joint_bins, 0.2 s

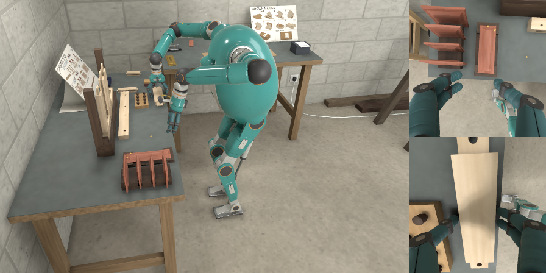R joints 72 69 -74 113 75 -73 -118, 416 -245 778, 0 0 -100, -100 -2 0, 68, tips 0 -43 146, 12 42 147, -12 42 147. L joints -23 108 34 124 -90 63 -49, 400 398 955, 29 1 -96, 0 -100 -1, 56, tips 0 37 146, 12 -36 147, -12 -36 146. Torso joints 453. Base. Camera 484 1562 1703, -16 -80 -57, -98 19 1

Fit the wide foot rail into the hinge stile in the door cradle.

128 128 128 128 128 128 128 125 128 132 128 128 124 128 128 124 128 128 128 128 128 128 128 128 113 128 128 128 128 128 128 128 128 128 128 128 128 128
